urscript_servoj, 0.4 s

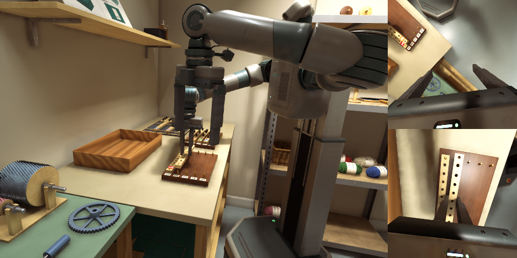R joints 69 9 -79 93 70 -98 13, 564 51 852, 0 0 -100, -92 38 0, 24. L joints 98 62 -85 92 -86 101 -119, 603 460 1065, 0 -1 -100, -50 87 0, 128. Torso joints 711. Base. Camera 708 1022 1229, -17 -95 -26, -99 16 5
servoj([1.2076, 0.1594, -1.3848, 1.6159, 1.2132, -1.7034, 0.2212]) # right
rq_move(208) # right
servoj([1.7035, 1.0777, -1.4893, 1.6125, -1.4971, 1.7618, -2.0717]) # left
rq_move(0) # left
set_torso([0.711])
set_base([0.000, 0.000, 0.0000])

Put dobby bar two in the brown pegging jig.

servoj([1.1725, 0.1569, -1.4082, 1.5885, 1.1746, -1.6657, 0.2024]) # right
rq_move(213) # right
set_base([0.000, 0.000, -0.0004])
